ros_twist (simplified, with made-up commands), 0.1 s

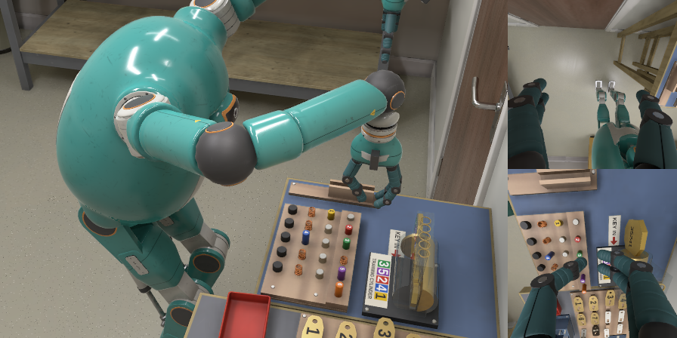R 507 -234 124, 3 -1 -100, 100 -1 3, 14, tips 0 -17 146, 12 15 146, -12 15 147. L 495 223 204, 0 0 -100, 0 -100 0, 126, tips 0 75 145, 12 -74 147, -12 -74 147. Base. Camera 492 -1180 974, -17 74 -65, 98 22 0

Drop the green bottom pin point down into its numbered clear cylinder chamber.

right_twist: {linear: {x: -0.103, y: -0.071, z: -0.147}, angular: {x: 0.01, y: -0.04, z: -0.03}}
right_gripper: {position: 0.015}
right_thumb: {thumb_x: 0.000, thumb_y: 0.000, thumb_z: 0.000}
right_index: {index_x: 0.000, index_y: 0.000, index_z: 0.000}
right_middle: {middle_x: 0.000, middle_y: 0.000, middle_z: 0.000}
left_twist: {linear: {x: 0.000, y: 0.000, z: 0.000}, angular: {x: 0.00, y: 0.00, z: 0.00}}
left_gripper: {position: 0.126}
left_thumb: {thumb_x: 0.000, thumb_y: 0.000, thumb_z: 0.000}
left_index: {index_x: 0.000, index_y: 0.000, index_z: 0.000}
left_middle: {middle_x: 0.000, middle_y: 0.000, middle_z: 0.000}
cmd_vel: {linear: {x: 0.000, y: 0.000}, angular: {z: 0.00}}
